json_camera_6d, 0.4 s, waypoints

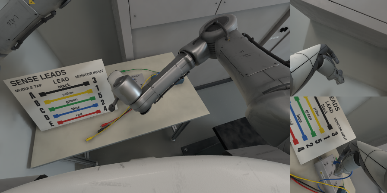R -117 -49 641, 15 19 97, -69 -69 24, 0, tips 18 39 122, 19 60 123, 7 49 67, -11 47 60. L -323 -386 412, -55 -2 83, -8 100 -4, 13, tips 16 -30 122, 18 -71 124, 6 -47 80, -11 -44 71. Base. Head -7 58. Camera 696, 0 -53 -85
{"right": {"position": [-0.117, -0.049, 0.641], "rotation": [-0.712, 0.701, -0.026, -0.686, -0.688, 0.236], "gripper": 0.000, "thumb": [0.018, 0.039, 0.122], "index": [0.019, 0.060, 0.123], "middle": [0.007, 0.049, 0.067], "ring": [-0.011, 0.047, 0.060]}, "left": {"position": [-0.323, -0.386, 0.412], "rotation": [0.828, 0.089, 0.554, -0.083, 0.996, -0.035], "gripper": 0.013, "thumb": [0.016, -0.030, 0.122], "index": [0.018, -0.071, 0.124], "middle": [0.006, -0.047, 0.080], "ring": [-0.011, -0.044, 0.071]}, "base": [0.000, 0.000, 0.000], "head": [-0.117, 1.012]}

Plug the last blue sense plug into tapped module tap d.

{"right": {"position": [-0.077, -0.116, 0.690], "rotation": [-0.497, 0.832, 0.245, -0.803, -0.548, 0.233], "gripper": 0.000, "thumb": [0.019, 0.054, 0.116], "index": [0.022, 0.048, 0.117], "middle": [0.007, 0.049, 0.066], "ring": [-0.012, 0.047, 0.059]}, "left": {"position": [-0.323, -0.386, 0.412], "rotation": [0.827, 0.090, 0.554, -0.083, 0.996, -0.037], "gripper": 0.013, "thumb": [0.016, -0.029, 0.122], "index": [0.018, -0.071, 0.124], "middle": [0.007, -0.047, 0.080], "ring": [-0.011, -0.044, 0.071]}, "base": [0.000, 0.000, 0.000], "head": [-0.116, 1.012]}
